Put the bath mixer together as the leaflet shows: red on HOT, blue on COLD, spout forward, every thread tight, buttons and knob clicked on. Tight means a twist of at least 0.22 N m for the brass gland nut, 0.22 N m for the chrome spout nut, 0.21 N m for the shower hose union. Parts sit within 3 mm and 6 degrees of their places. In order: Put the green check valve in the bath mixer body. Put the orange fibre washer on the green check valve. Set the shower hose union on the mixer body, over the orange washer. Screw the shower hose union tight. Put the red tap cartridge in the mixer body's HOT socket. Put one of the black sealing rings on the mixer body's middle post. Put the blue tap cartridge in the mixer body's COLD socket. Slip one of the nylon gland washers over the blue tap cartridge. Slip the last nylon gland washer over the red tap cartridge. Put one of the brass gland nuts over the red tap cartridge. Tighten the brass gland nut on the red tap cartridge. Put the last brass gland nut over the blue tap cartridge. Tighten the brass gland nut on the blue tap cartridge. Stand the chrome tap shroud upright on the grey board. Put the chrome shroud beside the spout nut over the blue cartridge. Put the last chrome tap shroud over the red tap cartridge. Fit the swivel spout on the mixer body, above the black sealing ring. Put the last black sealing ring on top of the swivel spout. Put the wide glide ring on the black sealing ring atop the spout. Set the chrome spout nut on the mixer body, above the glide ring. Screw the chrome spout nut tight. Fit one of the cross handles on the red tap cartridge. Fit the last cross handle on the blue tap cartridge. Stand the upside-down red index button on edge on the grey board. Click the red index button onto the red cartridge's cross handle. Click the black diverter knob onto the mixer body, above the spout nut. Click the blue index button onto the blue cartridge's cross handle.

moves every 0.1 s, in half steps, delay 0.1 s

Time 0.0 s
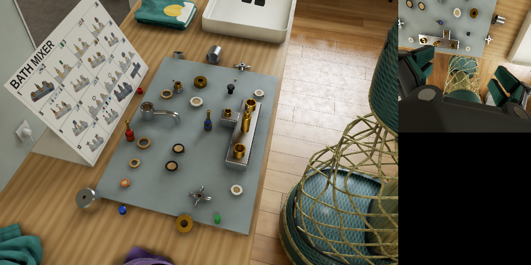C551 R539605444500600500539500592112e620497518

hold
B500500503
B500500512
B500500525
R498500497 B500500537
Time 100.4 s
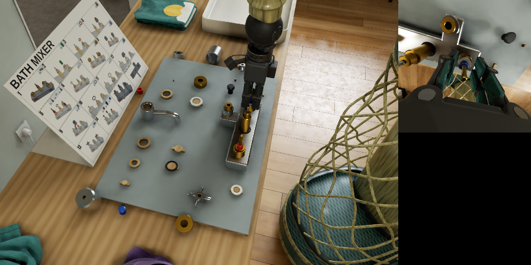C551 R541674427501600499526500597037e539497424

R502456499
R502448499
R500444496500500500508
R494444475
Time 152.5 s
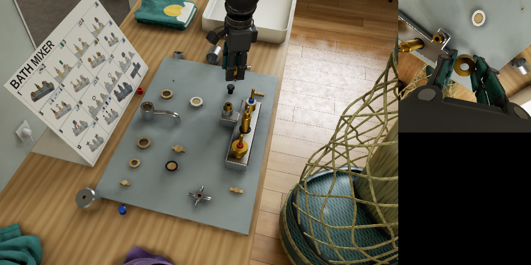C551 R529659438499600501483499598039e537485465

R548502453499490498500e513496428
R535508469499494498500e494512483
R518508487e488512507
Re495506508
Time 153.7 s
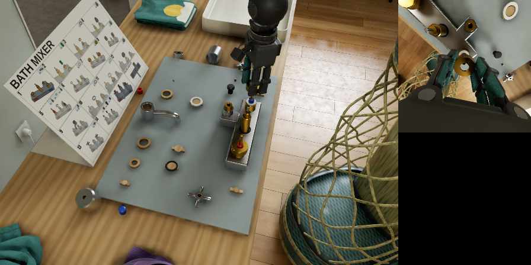C551 R541663427500600500474500597039e537487451

R500534500
hold
hold
hold
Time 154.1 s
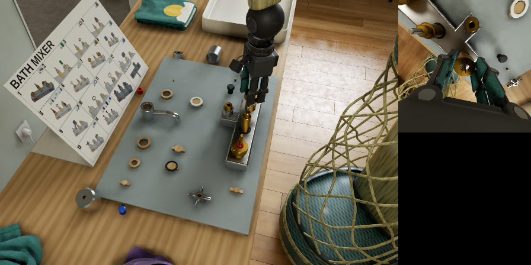C551 R541670427500600500474500597039e530496457

hold
R500502500
R500506500
R502508499
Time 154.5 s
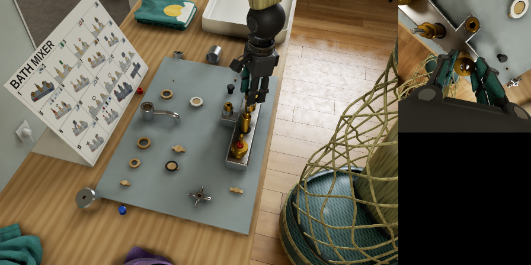C551 R541670426500600500474500597039e530496457

R502508499
R502510499
R500510500e493512500
R500510500
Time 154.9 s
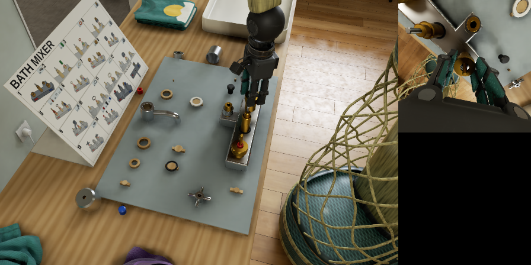C551 R541672426500600500474500597039e528499459

R499510498
R502510499
R502510499
R500510500
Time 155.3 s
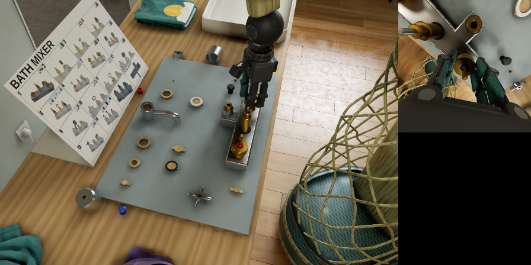C551 R541674426500600500474500597039e526502459

R500498500
hold
hold
hold
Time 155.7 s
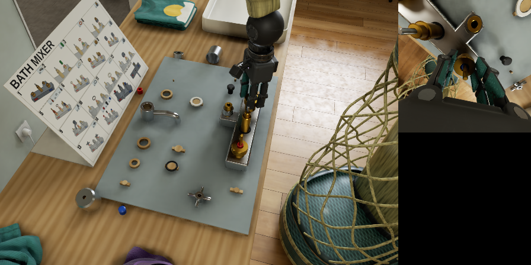C551 R541674426500600500474500597039e526502460

hold
hold
R500502500
R500506500
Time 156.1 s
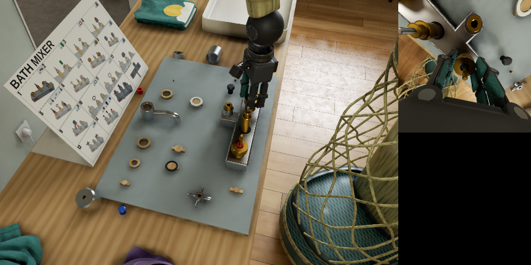C551 R541674426500600500474500597039e526502460

R500508500
R500510500
R500510500500500500500
hold
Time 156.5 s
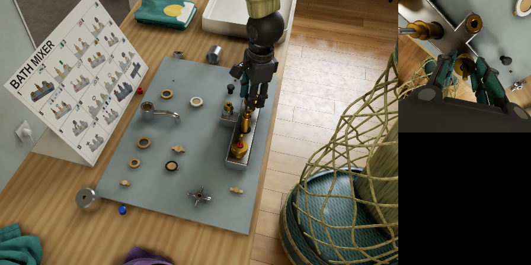C551 R541675426500600500474499597039e526503459

hold
R500504500
R500498500
hold
R501498502
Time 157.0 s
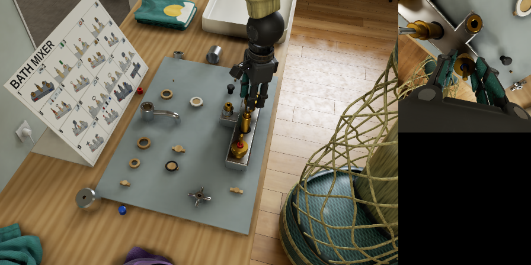C551 R541675426500600500474500597039e526503460

hold
R500498500
hold
hold
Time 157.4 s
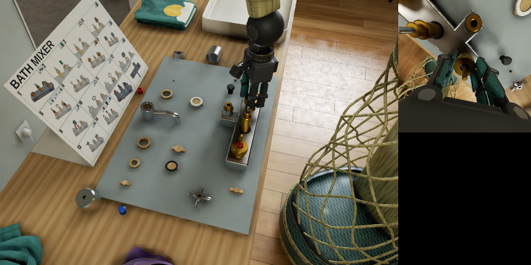C551 R541675427500600500474500597039e526502460

R500498500
R500500500
R500506500
R500510500
R500510500
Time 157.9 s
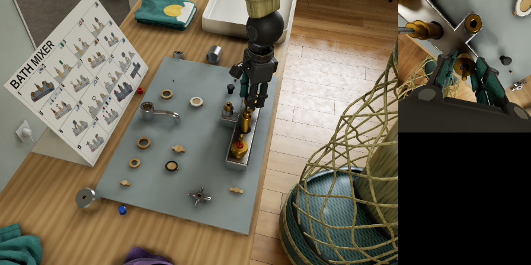C551 R541675427500600500474500597039e525503460

R500510500
R500514500
R500500500
hold
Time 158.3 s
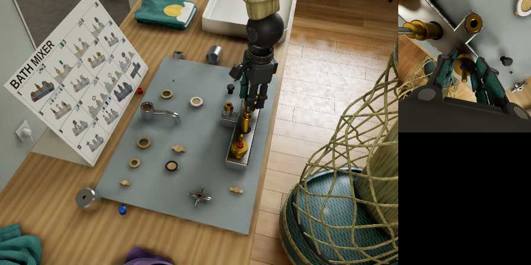C551 R541676427499600500474500597039e525504461

hold
hold
hold
hold
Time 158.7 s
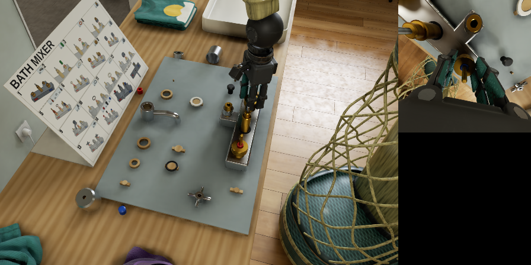C551 R541676427500600500474500597039e525504461

R500500500500502500500
R500500500500516500500
R500500500500534500500
R502502499500562500500e482528566
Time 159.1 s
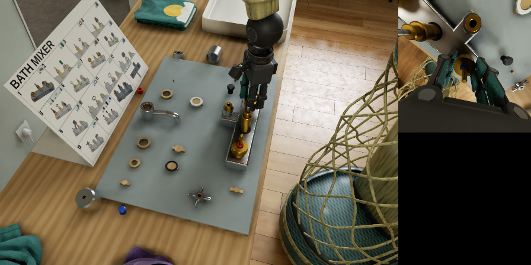C551 R541676427500600500479500598039e524505463

R503502501500586500500
R503502501500594500500
R503502501500598500500e486546582
R503502501500598500500
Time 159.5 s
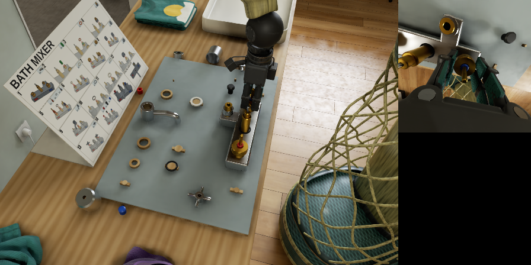C551 R541676426500600501536499593039e521512479

R503502501498592501500
R503502501498556501500
R503502501499520498500
hold
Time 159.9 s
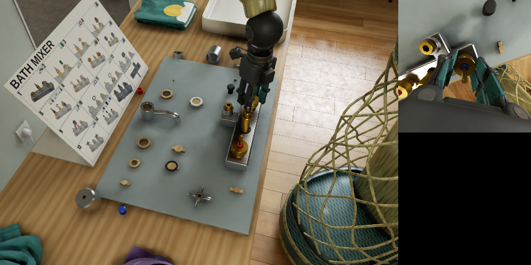C551 R541676426500600500583500556039e519520492

R503502501500500500500
hold
hold
R500498500
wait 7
R500498500500500500511
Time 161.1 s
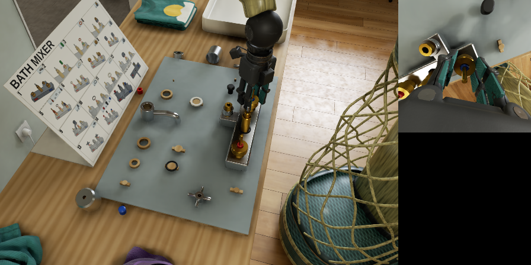C551 R541676426500600500584500554039e519520493

R500500500
R503502501
hold
R502500499
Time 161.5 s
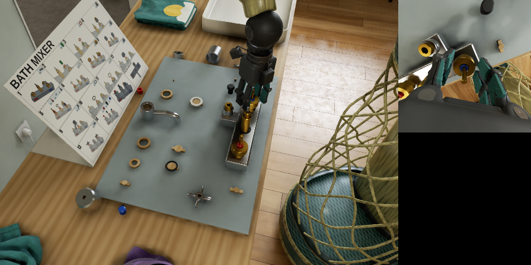C551 R541676427500600500584500554050e519520493

R502500499500472500500
R502500499500428500500
R499500498500402500500
R498498497500394500500
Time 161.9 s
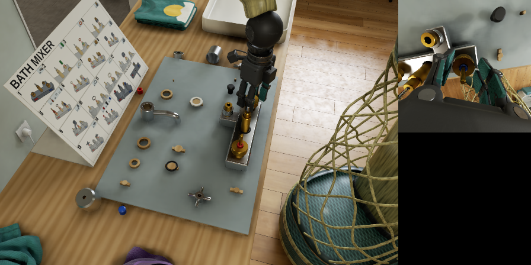C551 R541676427500600500560500580050e519518488

R501498497500396500500
R500498500501396502500e520452400
R501498502503394501500
R501498497502396499500
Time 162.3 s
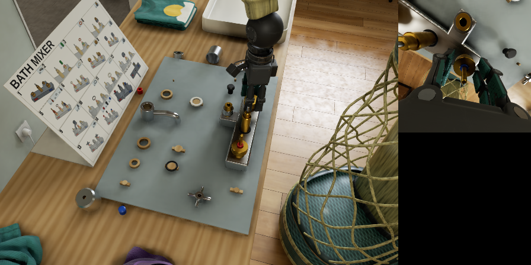C551 R541676427500600500484500599050e522508469

R501498497500396500500e530468394
R500500500500396500500
R501500502503396501500
R500500500501396502500
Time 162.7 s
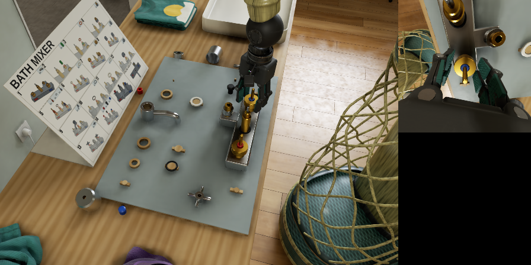C551 R541676427500600500418500558050e529501447

R499498498500396500500e521492447
R500498500502396499500
R502498499502398499500
R500500500500400500500
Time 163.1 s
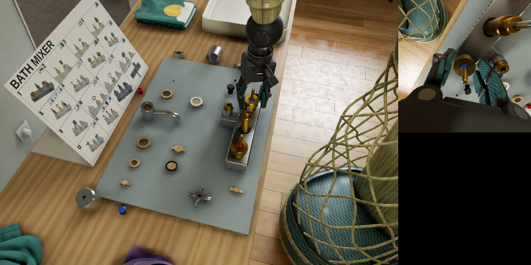C551 R541676426500600500402500481050e533499434

R500500500500402500500
R500500500500402500500e503500493
R500500500500402500500e500500504
R500500500500400500500e499500506
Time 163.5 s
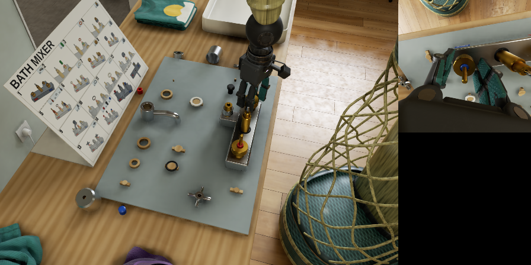C551 R541676427500600500442500419050e535498430

R500500500500402500500e498500501
R502500499500402500500e498500501
R502500499500400500500e500500500
R500498500500400500500e502500499
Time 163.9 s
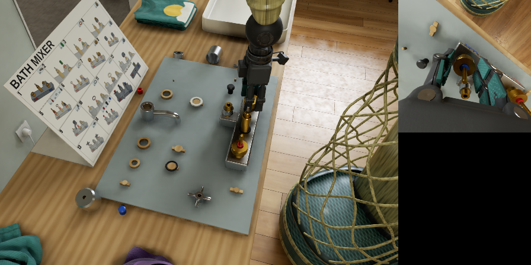C551 R541676426501600500514500401050e535498431

R500498500500402500500e502500499
R500500500500402500500e501500497
R500500500500400500500e501500497
R502500499500400500500e500500500
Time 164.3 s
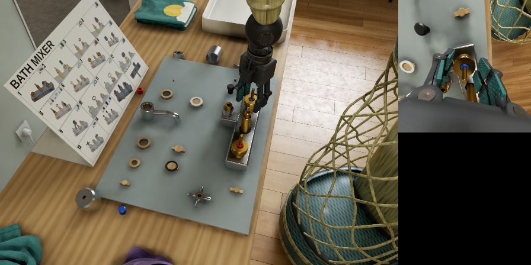C551 R541676427501600500579499438050e535498430

R502500499500402500500e500500500
R500500500500400500500e501500497
R500500500500402500500e502500496
R500500500500428500500e501500497
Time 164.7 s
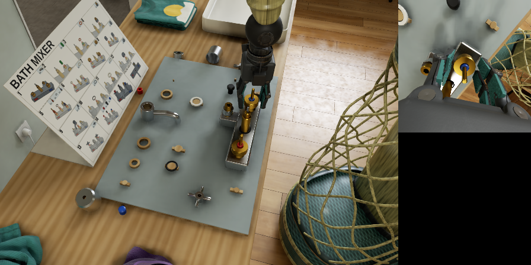C551 R541676427501600500600499510050e535498430

R500498500501460502460e500500500
R500498500501480502460
R502500499500490500460
R500500500500496500490
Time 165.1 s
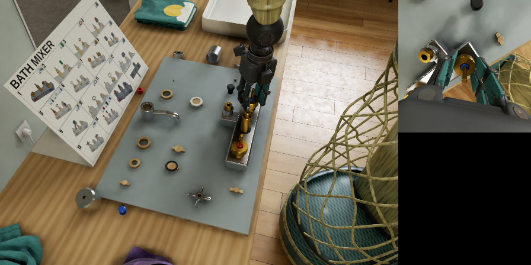C551 R541676427500600500593500538039e535498430

R500500500500500500490
R500500500500500500490
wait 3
R500500500500546500500
R500500500500592500500
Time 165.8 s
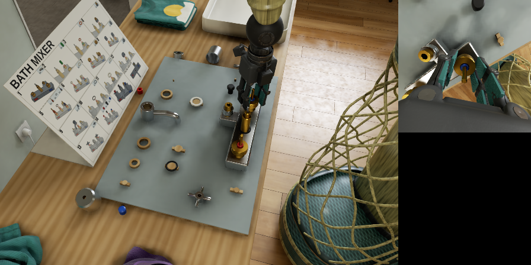C551 R541676427500600500592500539039e535498430

R500500500499606498500
R502500499499606498500
R502500499500606500500
R502500499498606501500e472512579
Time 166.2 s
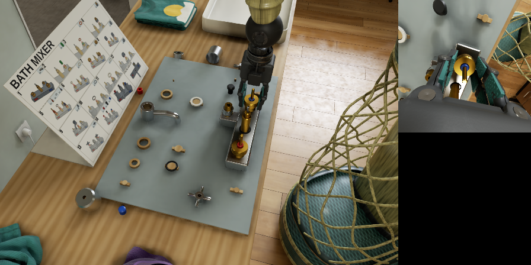C551 R541676427500600500594500466039e533499436

R502500499498606501500
R502500499498606501500
R502500499498606501500
R502500499498606501500
